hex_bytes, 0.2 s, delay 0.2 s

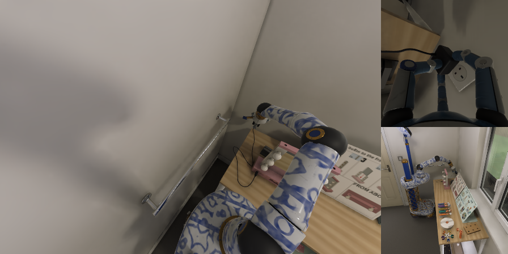R 477 664 610, 34 83 43, 50 -55 67, 33, tips 0 -13 139, 29 8 145, -28 7 144. Base. Head 22 50. Camera 811, 0 77 64, 100 0 0

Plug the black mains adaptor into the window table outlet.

7DE8247FD7F980E7F9E08800800800800800800800800800800800800800800
